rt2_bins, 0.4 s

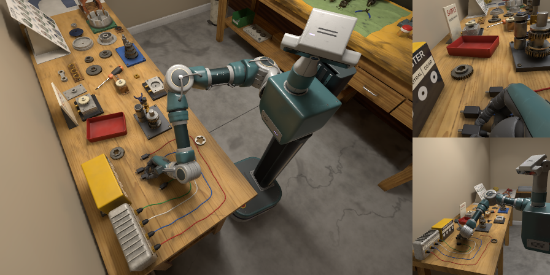R 614 -52 16, 70 -2 -71, -4 -100 0, 1, tips 15 35 124, 16 59 125, 6 44 70, -9 40 61, -21 40 56. Base. Camera 551 349 849, -24 -48 -85, -91 40 3

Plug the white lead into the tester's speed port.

0 129 130 138 128 128 129 255 128 128 128 128 128 128 128 128 125 127 128 126 128 128 126 128 128 128
